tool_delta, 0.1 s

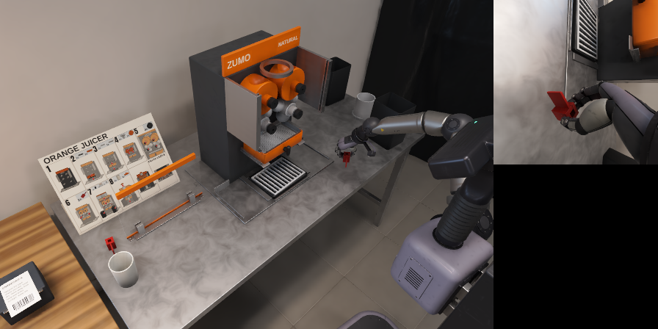R 407 972 1120, 27 92 29, -95 21 21, 21, tips 13 21 104, 20 55 105, 5 55 105, -9 35 47. Base. Camera 1775, 0 68 74, 100 0 0

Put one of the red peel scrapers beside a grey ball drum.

R501502499500499497485t502520494i498489497m500490497r500500500 B500500500
